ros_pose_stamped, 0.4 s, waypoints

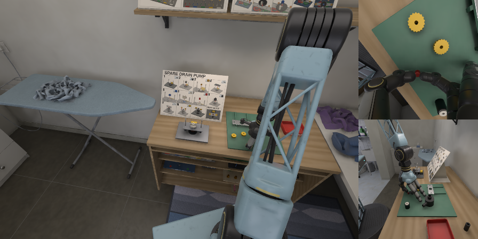R 506 -371 820, 0 1 -100, 59 -80 -1, 7, tips 0 -18 158, 30 115 165, 0 13 160, -30 118 163. Camera 19 183 1638, 68 -17 -71, -24 -97 0
pose: {position: {x: 0.5060, y: -0.3714, z: 0.8201}, orientation: {x: -0.950, y: -0.313, z: 0.001, w: 0.004}}
gripper: {position: 0.0071}
thumb: {thumb_x: 0.0000, thumb_y: -0.0177, thumb_z: 0.1582}
index: {index_x: 0.0303, index_y: 0.1153, index_z: 0.1651}
middle: {middle_x: 0.0000, middle_y: 0.0127, middle_z: 0.1602}
ring: {ring_x: -0.0303, ring_y: 0.1176, ring_z: 0.1629}

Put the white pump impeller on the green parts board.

pose: {position: {x: 0.5099, y: -0.3648, z: 0.8493}, orientation: {x: -0.948, y: -0.317, z: 0.001, w: 0.003}}
gripper: {position: 0.0264}
thumb: {thumb_x: 0.0000, thumb_y: -0.0278, thumb_z: 0.1581}
index: {index_x: 0.0303, index_y: 0.1227, index_z: 0.1587}
middle: {middle_x: 0.0000, middle_y: 0.0245, middle_z: 0.1602}
ring: {ring_x: -0.0303, ring_y: 0.1233, ring_z: 0.1583}
